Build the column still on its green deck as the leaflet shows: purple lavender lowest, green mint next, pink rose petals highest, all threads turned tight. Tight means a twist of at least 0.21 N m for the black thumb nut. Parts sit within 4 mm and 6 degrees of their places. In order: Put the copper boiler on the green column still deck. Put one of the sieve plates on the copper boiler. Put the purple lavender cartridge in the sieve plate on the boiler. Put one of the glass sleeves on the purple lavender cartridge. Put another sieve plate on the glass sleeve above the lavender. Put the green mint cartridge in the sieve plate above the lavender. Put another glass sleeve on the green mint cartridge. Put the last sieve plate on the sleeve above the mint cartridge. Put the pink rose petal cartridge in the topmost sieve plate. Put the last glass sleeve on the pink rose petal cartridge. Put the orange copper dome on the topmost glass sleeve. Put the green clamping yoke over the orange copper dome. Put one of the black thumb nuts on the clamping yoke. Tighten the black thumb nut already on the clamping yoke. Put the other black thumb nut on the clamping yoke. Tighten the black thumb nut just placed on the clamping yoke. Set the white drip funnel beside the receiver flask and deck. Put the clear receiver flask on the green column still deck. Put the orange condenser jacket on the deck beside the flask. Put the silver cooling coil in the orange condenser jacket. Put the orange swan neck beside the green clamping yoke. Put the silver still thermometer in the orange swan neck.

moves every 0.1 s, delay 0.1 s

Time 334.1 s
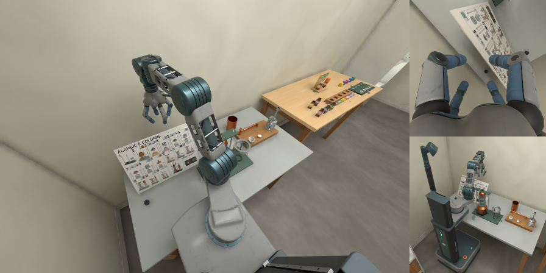C548 R436622393501600499426500433072t500455658i546500658m500546658r454500658e487559343

R432529490501477501500e443524498
R439528486502479501500e450524494
R447527484502482501500e457522491
R455524484501484501500e463519490
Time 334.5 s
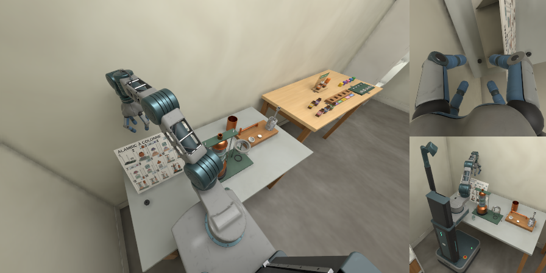C548 R407634390501600499452499412072t500455658i546500658m500546658r454500658e462570344

R463521485501487501500e470516490
R472517487501489501500e477512491
R482511491501492500500e485509493
R490506495500496500500e491506496
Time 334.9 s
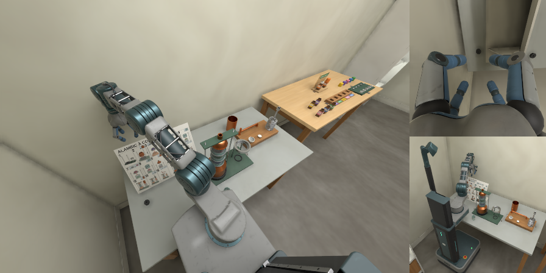C548 R391644383500600500471500404072t500455658i546500658m500546658r454500658e449577340

R496503498
R499500499
hold
hold
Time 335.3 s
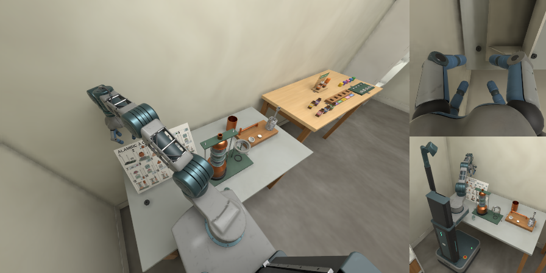C548 R388646382500600500475500403072t500455658i546500658m500546658r454500658e446579339

R500511500t500505500i495500500m500495500r505500500
R500524500i494500500m500494500
R500535501t500505500m500494500r506500500
R500540501t500503499i495500499m500495499r505500499
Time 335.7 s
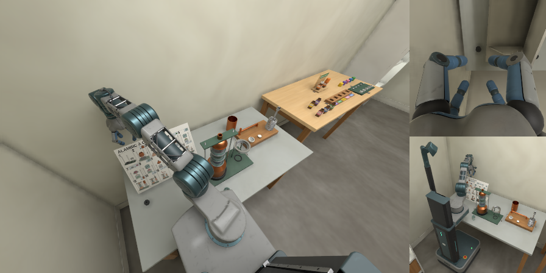C548 R388650382500600500475500403065t500458658i542500658m500542658r457500658e446580339

R501543500t500510498i485500496m500485496r515500496
R500542499t500504499i494500498m500494498r506500498
R501542498t500499501i502500501m500502501r498500501
R501542498
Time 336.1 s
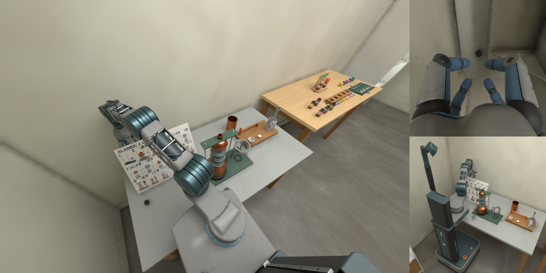C548 R388668382501600499475500403047t500466656i532500655m500532655r468500655e444584341

R501541499
R501538499
R501531499
R501522500
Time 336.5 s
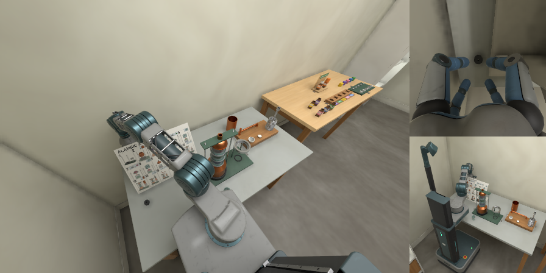C548 R388686381501600499475500403057t500462658i538500658m500538658r462500657e442591343

R500511500
hold
hold
hold
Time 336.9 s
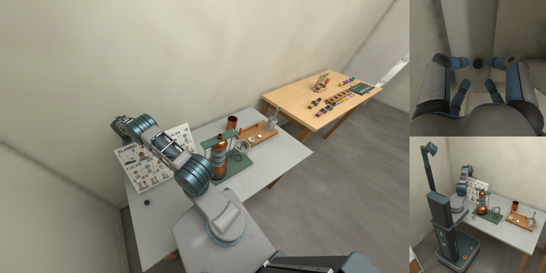C548 R389692381500600500475500403057t500462658i538500658m500538658r462500658e441594343

R500513500t500501500i499500500m500499500r501500500
R501527500501500501500t500506498i491500497m500491497r509500497
R501531500t500503500i497500500m500497500r504500500
R500524500t500507498i489500497m500489497r511500497
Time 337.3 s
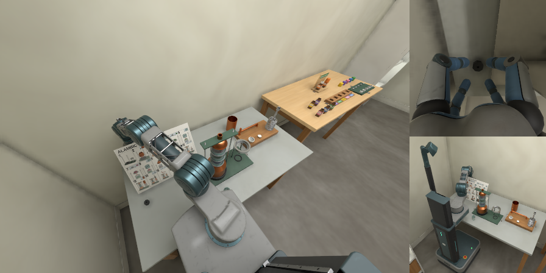C548 R389699381500600500475500403050t500465657i534500656m500534656r466500656e440599344

R500513500500500500500t500499501i502500501m500502501r498500501
R500505500t500499501r498500501
hold
Ri502500501m500502501r498500501
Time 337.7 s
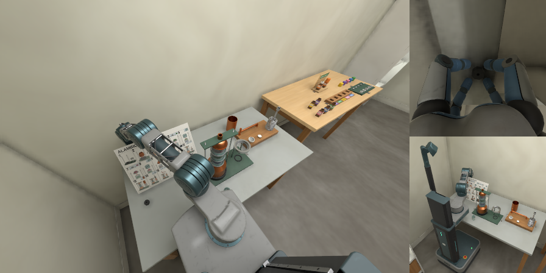C548 R389705381500600500475500403047t500466657i532500657m500532657r468500657e439602344

Rt500506500i495500501m500495501r505500501
Rt500512500i489500500m500489500r511500500
Rt500513500i488500500m500488500r512500500
Rt500506500i494500500m500494500r506500500
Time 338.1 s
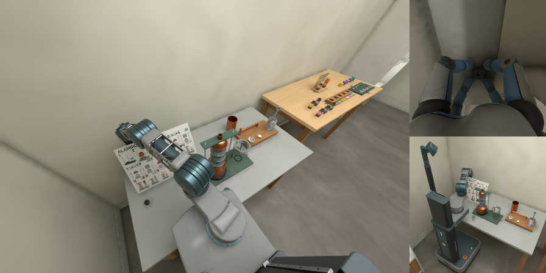C548 R389704381500600500475500403035t500474658i528500658m500528658r473500658e439602344

Rt500508497i487500495m500487495r513500495
Rt500517491i474500486m500474486r526500486
R500497500t500518491i473500485m500473485r526500485
R501485501t500516491i474500485m500473485r525500485
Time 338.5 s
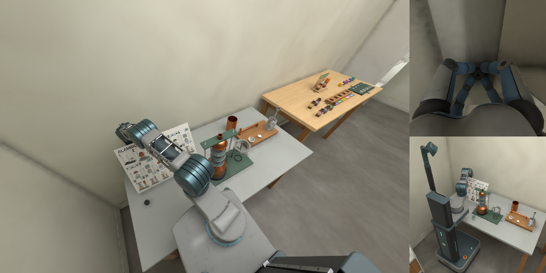C548 R389704381500600500475500403022t500480656i521500657m500521657r480500656e439602344

R503471502t500516491i474500485m500473484r526500485
R507458506
R511451510t500518490i471500482m500470482r528500483
R516449512t500521488i466500478m500466478r533500479
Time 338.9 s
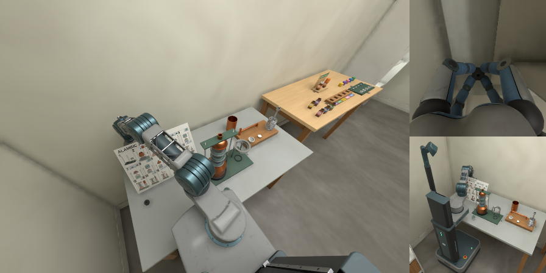C548 R391691383499600501475500403022t500481656i521500656m500521657r480500656e442594344

R518449512t500524485i463500474m500462473r536500474
R520449512t500525484i461500472m500461471r538500472
R522450511t500525485
R525452510t500525485m500460471r538500472
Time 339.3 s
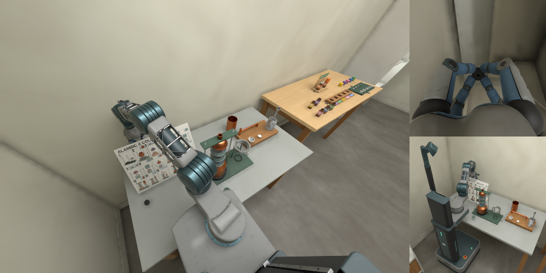C548 R399669388499600501475500403021t500481656i521500656m500521656r481500656e450580344

R528453509t500525484i460500471m500460470r539500471
R531454507500505499500
R533456503499511499500
R537459500499514499500
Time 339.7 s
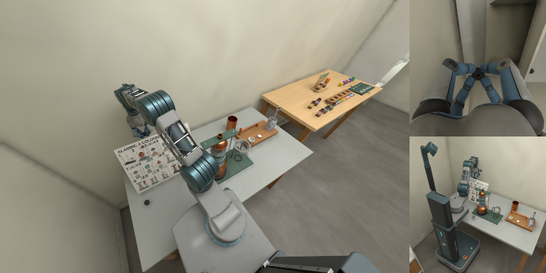C548 R411649391499600501470501405021t500481656i520500656m500521656r481500656e461569343

R540462497499514499500
R544465493500514500500m500459470
R545469489500514500500
R547473486499515499500
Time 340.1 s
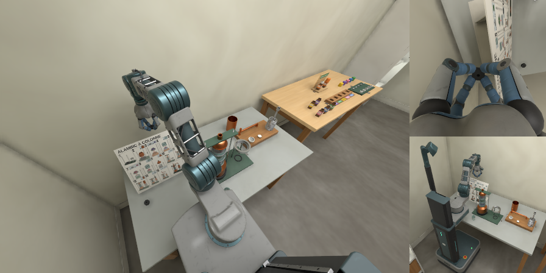C548 R428633389499600501451501413021t500481656i520500656m500521656r481500656e475558337

R548477483499515499500
R549480481499514499500
R549482480499514499500e531490469
R549483480499514499500
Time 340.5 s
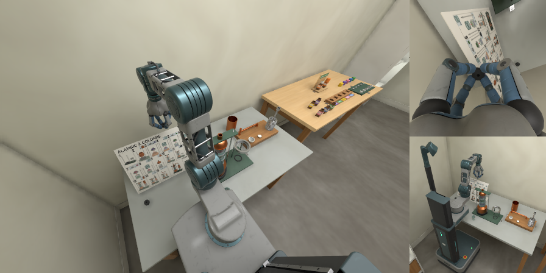C548 R449623382499600501434500425021t500481656i520500656m500521656r481500656e490550325

R549484479499514499500
R550484480499515499500
R550484482499515500500
R549486484499514500500
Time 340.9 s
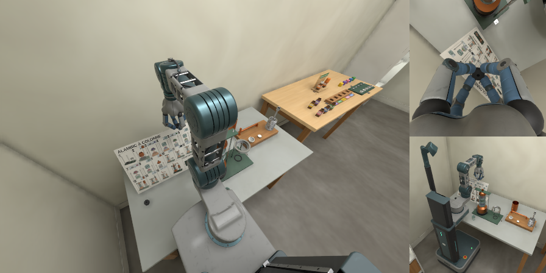C548 R470616373499600501419500441021t500481656i520500656m500521656r481500656e504548311

R547488486499513499500
R538490489499510499500
R527493493499507499500
R514497497499504499500
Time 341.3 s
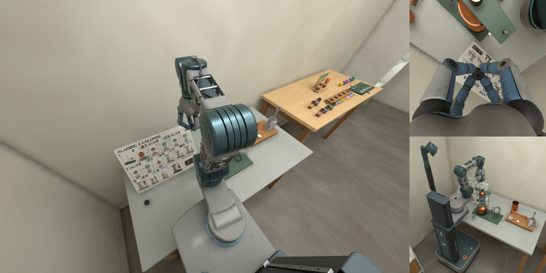C548 R487611367499600501411500455021t500481656i520500656m500521656r481500656e512551300

hold
R500500500
R500500500
B499500500
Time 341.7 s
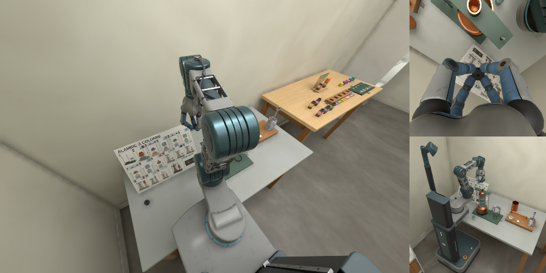C548 R490611367500600500410500457021t500481656i520500656m500521656r481500656e513551298

B490500500
Rt500524485i460500470m500459469 B475500500
B462500501
B457500502
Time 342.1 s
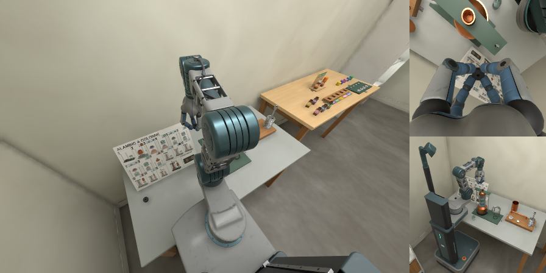C548 R490611367500600500410500457021t500481656i520500656m500521656r481500656e512551300

B461500502
B472500501
B487500500
hold
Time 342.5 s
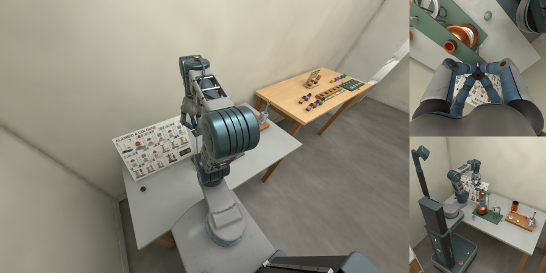C548 R490611367500600501410500457021t500481656i520500656m500521656r481500656e512551300

hold
hold
hold
R501506500 B500500500
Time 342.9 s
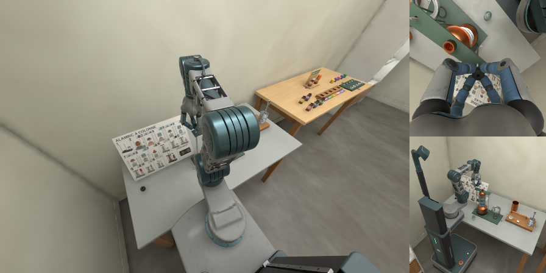C548 R490611367500600500410500457021t500481656i520500656m500521656r481500656e513551299

R501511500
R501508500
hold
hold
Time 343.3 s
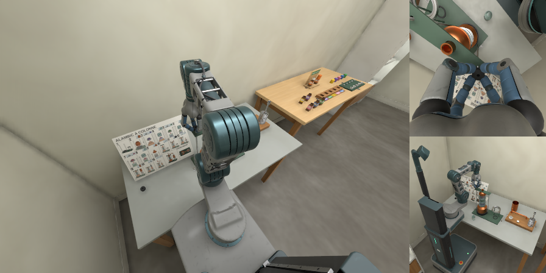C548 R490614367500600500410500457021t500481656i520500656m500521656r481500656e513551298

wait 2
R500502500
R500504501
R500505501
R500505501
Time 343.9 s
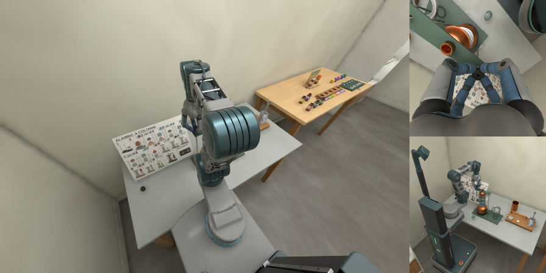C548 R490615367500600500410500457021t500481656i520500656m500521656r481500656e513551298

R500504500
R501504500
R501505500
R500505500
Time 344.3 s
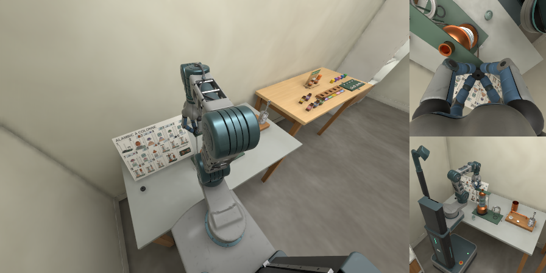C548 R490617367500600500410500457021t500481656i520500656m500521656r481500656e513551299

R500505500
R500505500
Rt500524486i460500469m500459468r539500470
hold
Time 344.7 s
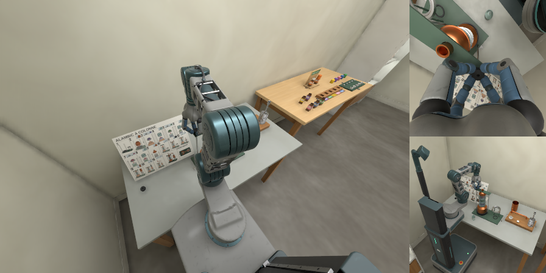C548 R490619367500600500410500457021t500481656i520500656m500521656r481500656e513551299

hold
R501502500500523500500
R501502500500545500500
R501502500500554500500
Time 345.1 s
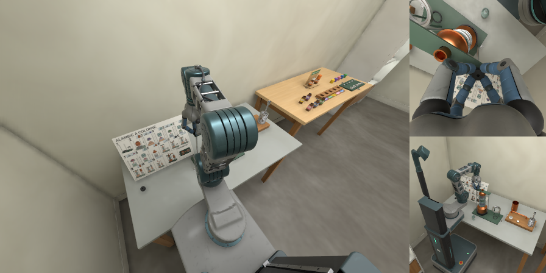C548 R490619367500600500402500478021t500481656i520500656m500521656r480500656e512551298

R501501500500554500500
R501501499500555500500
R501502499500555500500
R500502499500555500500
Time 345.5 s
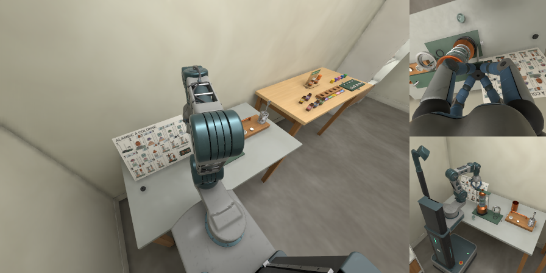C548 R490619367500600501416499555021t500481656i520500656m500521656r481500656e506551296

R500502499499555500500
R500502499499554500500
R500502499499554500500
R500502499500555500500
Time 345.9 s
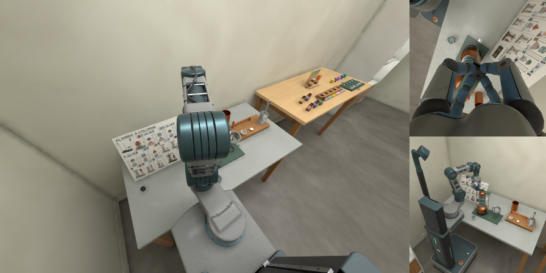C548 R490619367500600500481499598021t500481656i520500656m500521656r481500656e500550295

R500502499500555500500
R499502499500555500500
R499502499499555500500
R499501500500554500500
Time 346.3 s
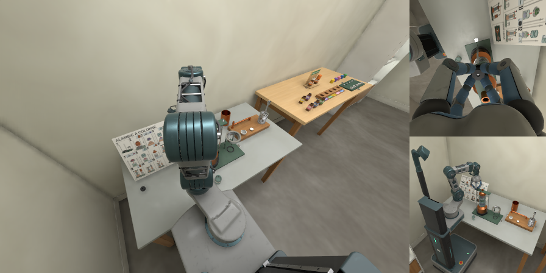C548 R490619367500600501566499575021t500481656i520500656m500521656r481500656e493550295

R499502500500554500500
R499502500500554501500
R499502500500555501500
R499502500500555500500
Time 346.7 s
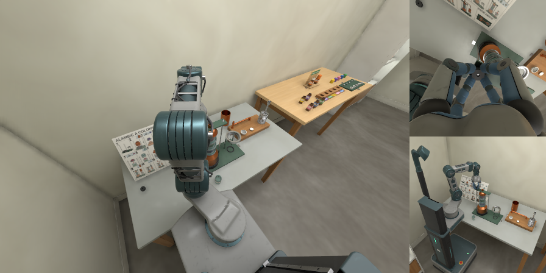C548 R490619367500600501599500515021t500481656i520500656m500521656r481500656e490549295

R499501500500554500500
R499502501500554500500
R499502501500555501500
R500502501500555501500
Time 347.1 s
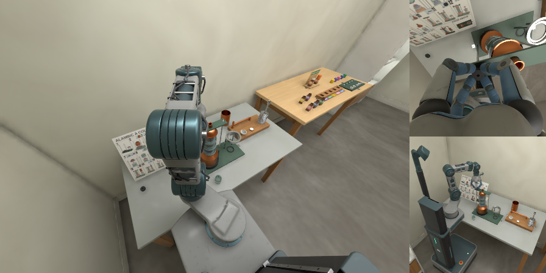C548 R490619367500600500580500439021t500481656i520500656m500521656r481500656e488549295

R500502501500551500500
R499502501500532500500
R499502501500512500500
hold
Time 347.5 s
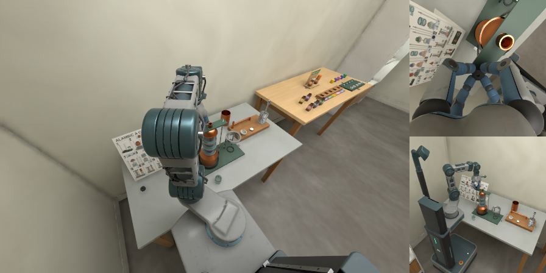C548 R490619367500600500533500406021t500481656i520500656m500521656r481500656e486549296

hold
R500500501
hold
hold
hold
R500500500
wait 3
Rt500523487i461500471m500460470r538500471
Rt500511495i479500489m500479489r520500489
Rt500499500i501500500m500501500r499500500
Rt500498500i502500500m500502500r498500500
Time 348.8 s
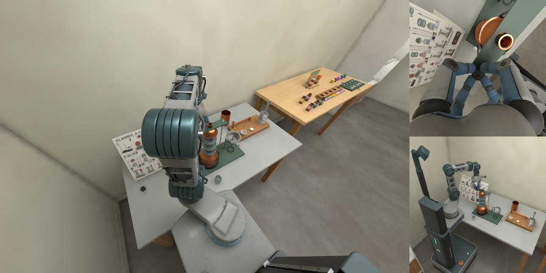C548 R490619367500600500532500405022t500480656i521500656m500521656r480500656e486549295

Rt500496500i504500500m500504500r496500500
Rt500493500i507500500m500507500r493500500
Rt500492500i508500500m500508500r492500500
Rt500494501i505500501m500505501r494500501
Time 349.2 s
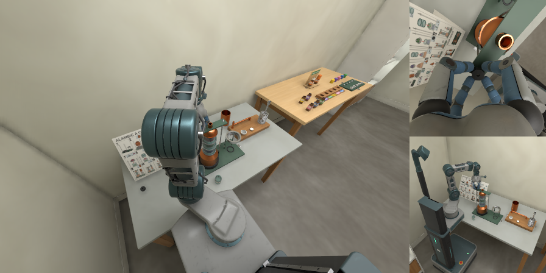C548 R490619367500600500532500405034t500474656i527500657m500527657r474500656e486549295

hold
R500500500500485500500
R500501500500463500500
R500500500500449500500
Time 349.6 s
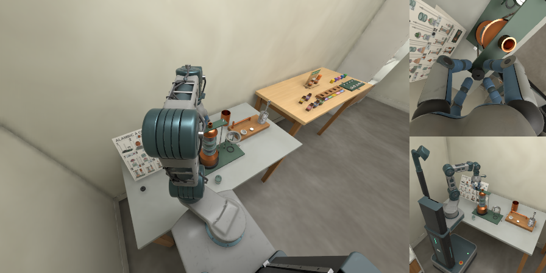C548 R490619367500600500547500412042t500469657i530500657m500531657r470500657e486549295

R500499500500445500500
R500499500500444500500
R501499499500444500500
R501499499500444500500
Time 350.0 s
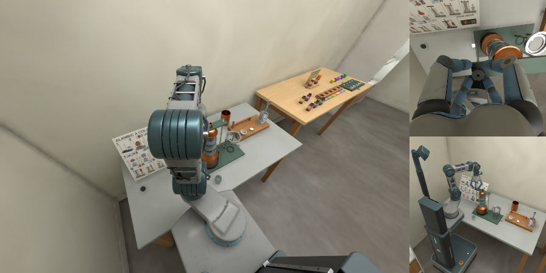C548 R490619367500600500597500474042t500469657i530500657m500531658r470500657e488549295

R500499500500444500500
R500499500500444500500
R501500500500444500500
R501500500500444500500
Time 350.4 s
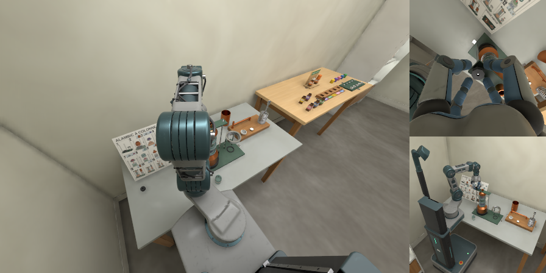C548 R490619367500600501584500554042t500469657i530500657m500531658r470500657e492549294

R500500500500444500500
R500500500500444499500
R500500500500444499500
R500500500499444500500
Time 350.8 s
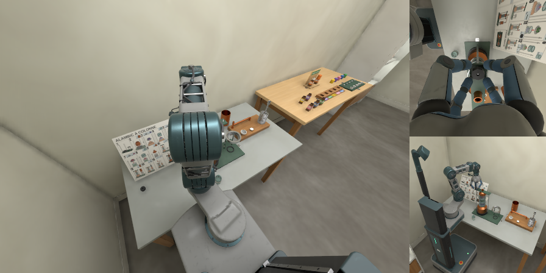C548 R490619367500600501516499599042t500469657i530500657m500531658r470500657e496550294

R500500501499444500500
R500500501500445500500
R500500500500445500500
R500500499500444500500
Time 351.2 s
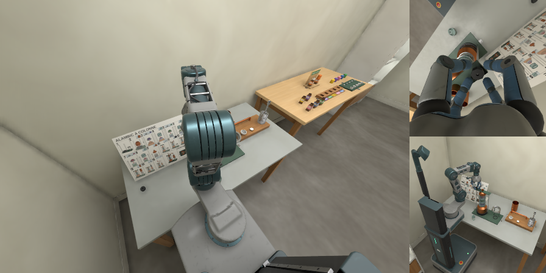C548 R490619367500600501438499578042t500469657i530500658m500531658r470500657e502551296

R501500500500444500500
R500500500500444500500
R500500500500444500500
R500500500500444499500
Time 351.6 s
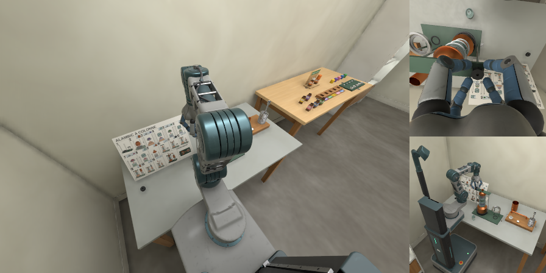C548 R490619367500600500400500506042t500469657i530500658m500531658r470500657e509551297

R500500500500445500500
R500500500500445500500e513500505
R500499500500444500500
R500499500500458500500
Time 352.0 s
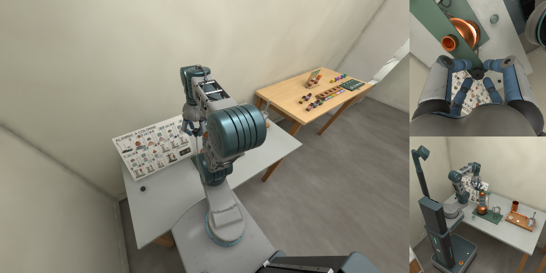C548 R490619367500600500429500430042t500469657i530500658m500531658r470500657e516551299

R500500500500481500500
hold
hold
Rt500501500i499500500m500499500r501500500
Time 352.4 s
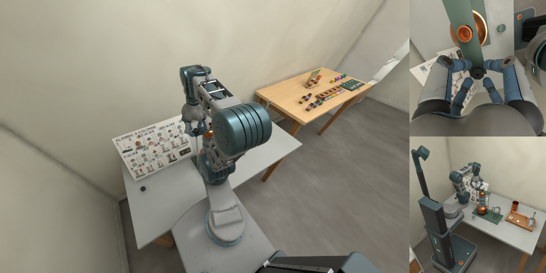C548 R490619367500600500450500413042t500469657i530500658m500531658r470500657e519551301

R501500500t500511500i488500500m500488500r511500500
Rt500511500
Rt500503499i494500498m500494498r506500498
Rt500512494i480500490m500480490r520500490
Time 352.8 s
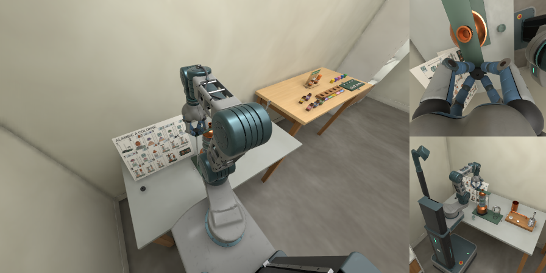C548 R490619367500600500450500413025t500478658i522500658m500522658r478500658e519551301

Rt500520488i470500481m500470481r531500481
Rt500525485i463500475m500464475r537500475
R500499500500514500500t500526484i461500471m500461472r539500472
R500499500500536500500t500526484i460500470m500461471r540500471
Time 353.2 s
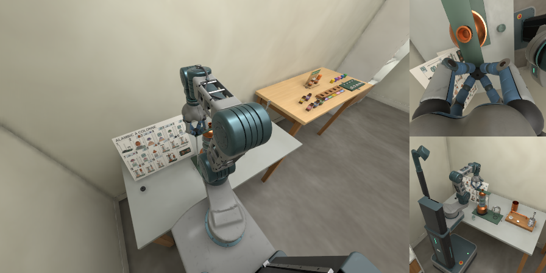C548 R490619367500600500448500415021t500480655i520500656m500520656r480500656e519551301

R500499500500550500500r540500470
R500499500500555500500
R500499500500555500500
R500499500500555500500
